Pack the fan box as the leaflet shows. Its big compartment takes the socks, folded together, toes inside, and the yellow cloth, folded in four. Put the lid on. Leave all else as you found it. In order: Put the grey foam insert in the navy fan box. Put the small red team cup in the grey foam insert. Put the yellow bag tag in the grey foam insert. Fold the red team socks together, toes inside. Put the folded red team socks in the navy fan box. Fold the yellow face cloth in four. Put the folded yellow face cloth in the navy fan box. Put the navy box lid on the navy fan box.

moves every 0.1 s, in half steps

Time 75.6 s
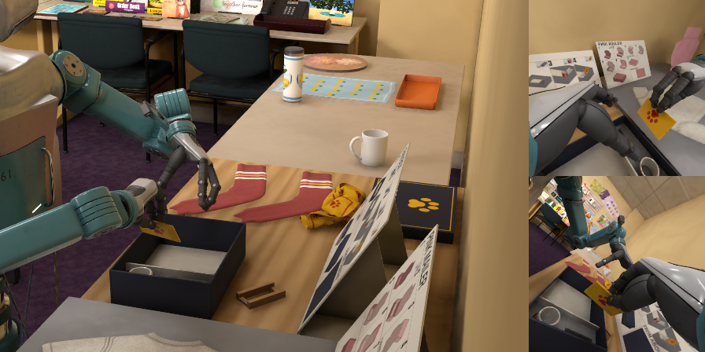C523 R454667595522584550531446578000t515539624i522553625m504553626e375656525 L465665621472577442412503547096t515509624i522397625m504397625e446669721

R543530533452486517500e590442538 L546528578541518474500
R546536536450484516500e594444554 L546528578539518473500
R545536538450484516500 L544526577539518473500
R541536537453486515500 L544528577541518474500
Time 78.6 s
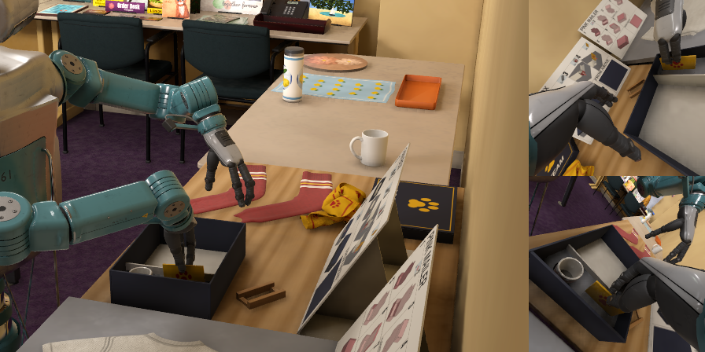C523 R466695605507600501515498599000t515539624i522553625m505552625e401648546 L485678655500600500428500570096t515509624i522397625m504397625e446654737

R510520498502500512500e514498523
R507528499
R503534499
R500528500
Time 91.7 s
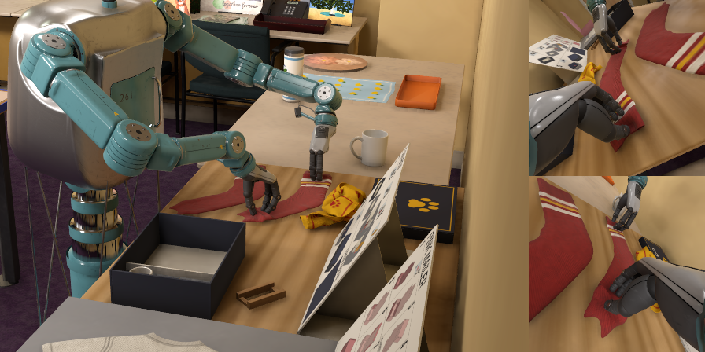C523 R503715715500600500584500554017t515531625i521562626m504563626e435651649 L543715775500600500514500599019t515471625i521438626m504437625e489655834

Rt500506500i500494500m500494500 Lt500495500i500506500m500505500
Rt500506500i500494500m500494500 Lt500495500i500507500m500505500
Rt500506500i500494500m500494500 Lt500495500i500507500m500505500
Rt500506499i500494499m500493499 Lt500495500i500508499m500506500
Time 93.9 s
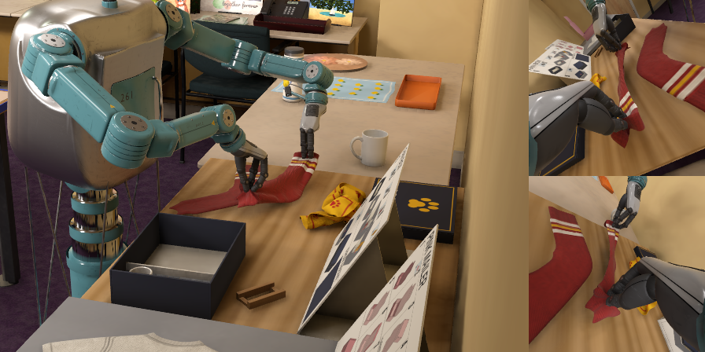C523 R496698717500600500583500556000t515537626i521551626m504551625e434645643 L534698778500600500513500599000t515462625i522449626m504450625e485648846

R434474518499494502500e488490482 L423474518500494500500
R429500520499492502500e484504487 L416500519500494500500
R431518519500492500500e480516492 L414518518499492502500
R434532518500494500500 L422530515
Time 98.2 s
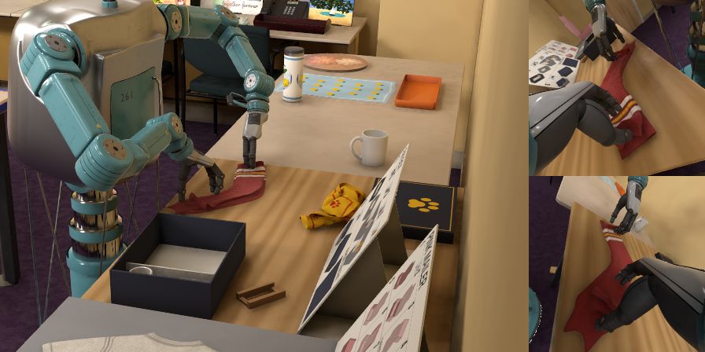C523 R464708726500600500579500561082t515498625i521596625m504596625e423657641 L496709786500600500506500600040t515480624i521426625m504426625e470630866

R512444512500494500500e532466500 L509444499500498500500
R529442525500490500500 L518434494500496500500
R546444541500484500500 L538428488500492500500
R558452552500478500500 L558428481500488500500
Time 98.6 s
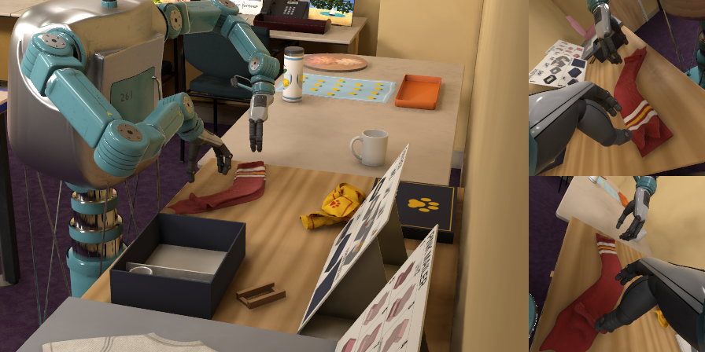C523 R471696732500600500573500568082t515498625i521596625m504596625e431650644 L502694784500600500501500600040t515480624i521426625m504426625e471623867

R552464546500480500500 L569430475500484500500
R536476532500486500500 L571434475500484500500
R519488517 L556448480500486500500
L536464487498492499500
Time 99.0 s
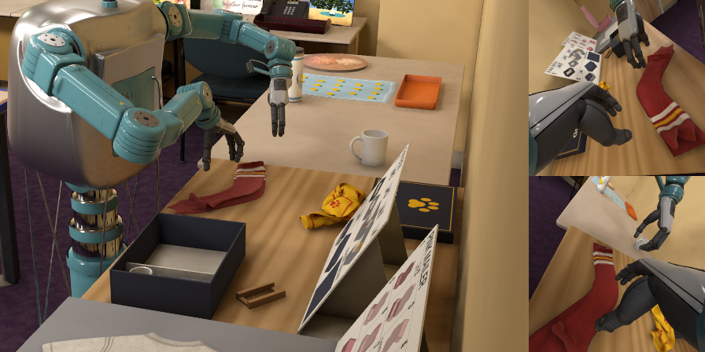C523 R478692738500600499567500574082t515498625i521596625m504596625e440645650 L514682780500600500491500600040t515480624i521426625m504426625e475630863

L518482492498496499500
L508494497500498500500
R500500500
hold
hold
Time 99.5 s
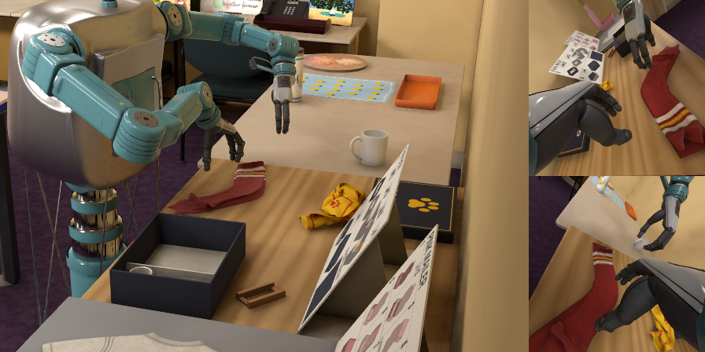C523 R478692738500600500567500574082t515498625i521596625m504596625e440645650 L516681779500600500490500599040t515480624i521426625m504426625e476632862

L499500502
hold
hold
hold
R500512500
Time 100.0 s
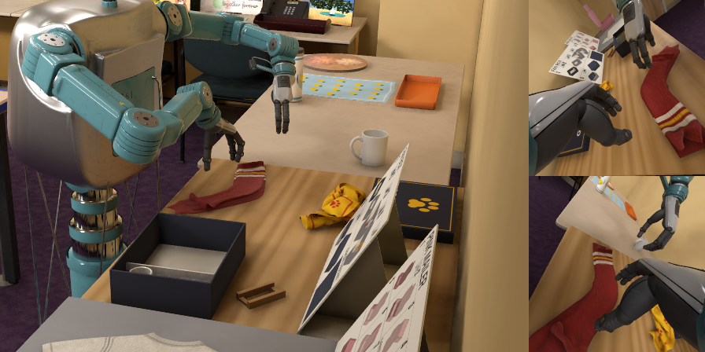C523 R478692738500600500567500574082t515498625i521596625m504596625e440645650 L516681779500600500490500599040t515480624i521426625m504426625e476632862

R497526501
R496550505
R496566505
R496570505e487532510
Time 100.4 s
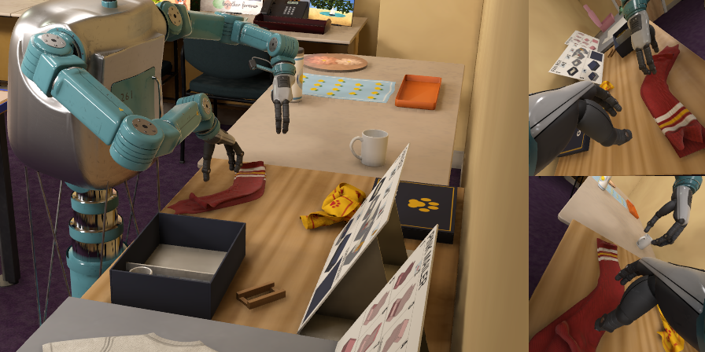C523 R477701739500600500567500574082t515498625i521596625m504596625e438650652 L516681779500600500490500599040t515480624i521426625m504426625e476632862

R496564505
R498552504
R499538502
R500524500
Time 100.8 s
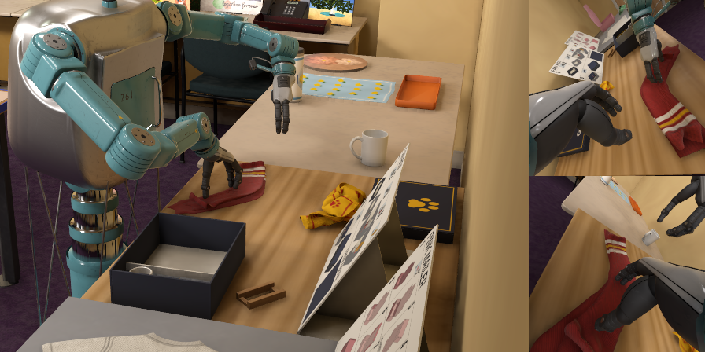C523 R477712740500600500567500574082t515498625i521596625m504596625e436655654 L516681779500600500490500599040t515480624i521426625m504426625e476632862

R500516500
hold
hold
hold
Rt500504500i500495500m500495500
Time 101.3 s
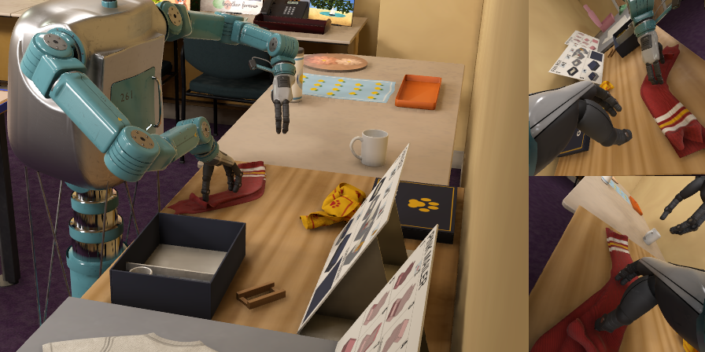C523 R477714740500600500567500574082t515498625i521595625m504595625e435656654 L516681779500600500490500599040t515480624i521426625m504426625e476632862

hold
Rt500504500i500495500m500495500
Rt500504500i500495500m500495500
Rt500504500i500495500m500495500
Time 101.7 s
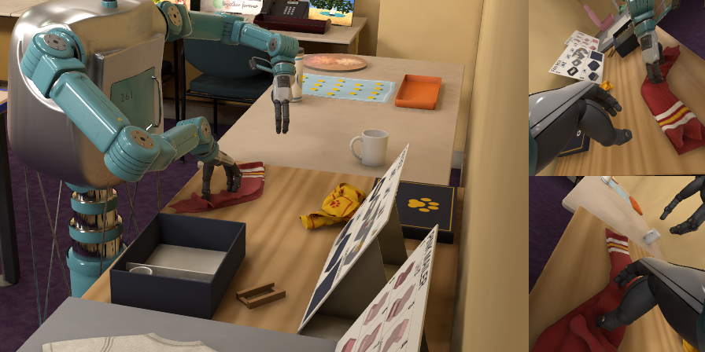C523 R477714740500600500567500574071t515503625i521589625m504589625e435656654 L516681779500600500490500599040t515480624i521426625m504426625e476632862

Rt500504500i500495500m500495500
Rt500504500i500495500m500495500
R500502500t500504500i500495500m500495500
Rt500504500i500495500m500495500
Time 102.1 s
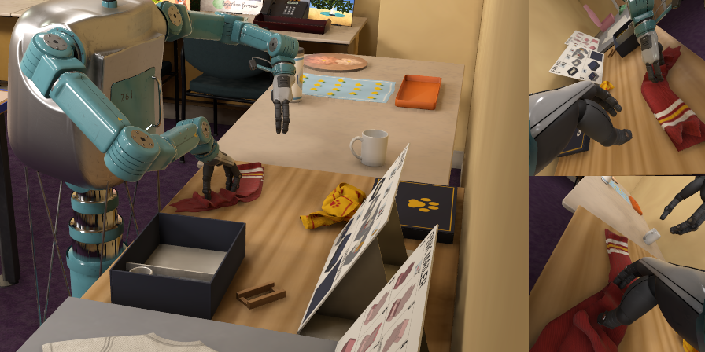C523 R477714740500600500567500574061t515507624i521583625m504583625e435656654 L516681779500600500490500599040t515480624i521426625m504426625e476632862

Rt500504500i500495500m500495500
Rt500505500i500495500m500495500
Rt500505500i500495500m500495500
Rt500505500i500495500m500496500
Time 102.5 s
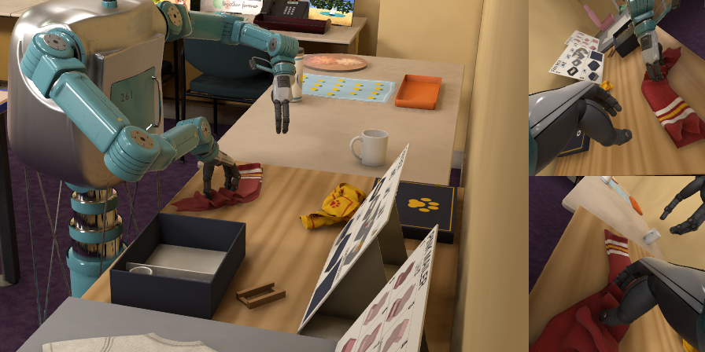C523 R477714740500600500567500574051t515511624i521577625m504577625e435656654 L516681779500600500490500599040t515480624i521426625m504426625e476632862

Rt500505500i500495500m500496500
Rt500505500i500495500m500496500
Rt500505500i500495500m500496500
Rt500505500i500495500m500496500
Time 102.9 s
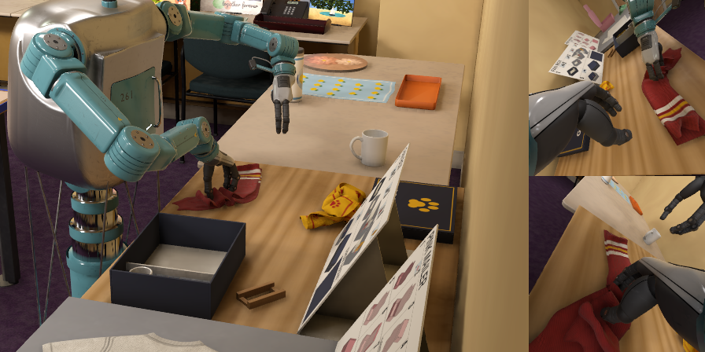C523 R477714740500600500567500574041t515516625i521572625m504573625e435656654 L516681779500600500490500599040t515480624i521426625m504426625e476632862

Rt500505500i500495500m500496501
Rt500505500i500495500m500496501
Rt500505500i500495500m500495500
Rt500506500i500494500m500495500
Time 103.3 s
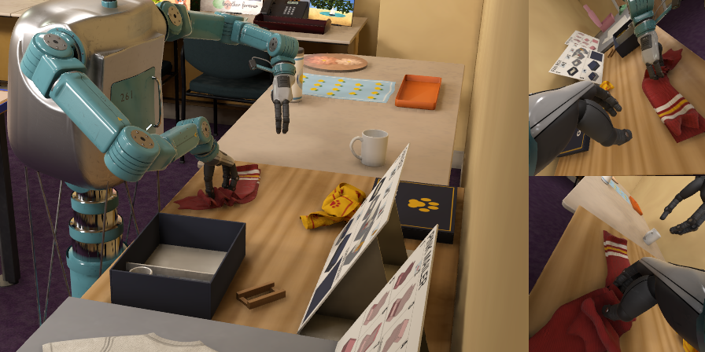C523 R477714740500600500567500574031t515521625i521566626m505567625e435656654 L516681779500600500490500599040t515480624i521426625m504426625e476632862

Rt500506500i500494500m500495500
Rt500506500i500494500m500495500
Rt500506500i500494500m500495500
Rt500506500i500493500m500495500
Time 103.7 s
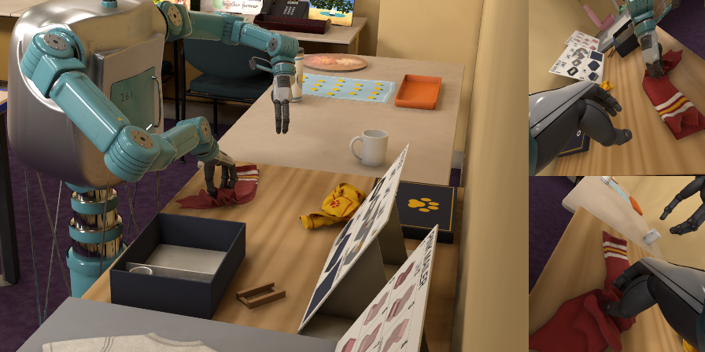C523 R477714740500600500567500574019t515527625i521560626m505561625e435656654 L516681779500600500490500599040t515480624i521426625m504426625e476632862

Rt500507500i500493500m500495500
Rt500507499i500492499m500495500
Rt500508500i500492499m500495500
Rt501508499i500492498m500494499
